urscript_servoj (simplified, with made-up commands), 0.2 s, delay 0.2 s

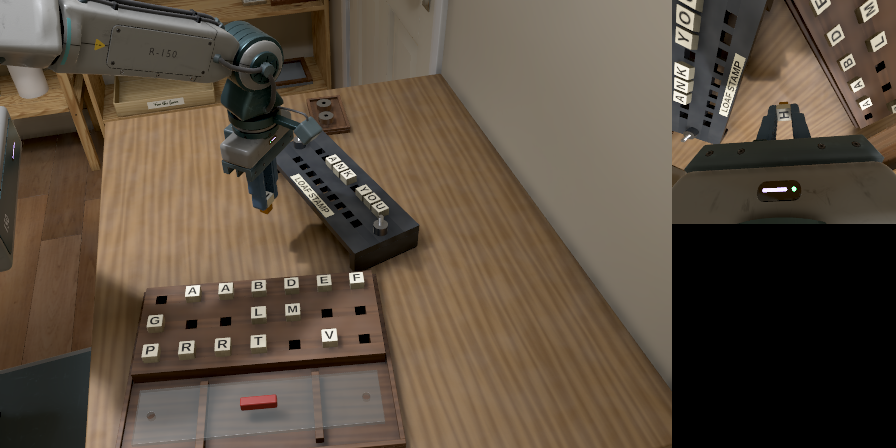R joints -117 -57 -115 99 -57 65 66, 553 -190 106, 0 0 -100, -71 -71 0, 19. Torso joints 558. Camera 448 -896 697, 21 70 -68, 95 -31 -2
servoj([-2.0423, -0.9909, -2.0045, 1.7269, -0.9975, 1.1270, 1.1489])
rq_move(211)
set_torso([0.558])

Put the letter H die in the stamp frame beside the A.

servoj([-2.3872, -1.0487, -2.1041, 1.4511, -0.9338, 1.1854, 1.5786])
rq_move(234)
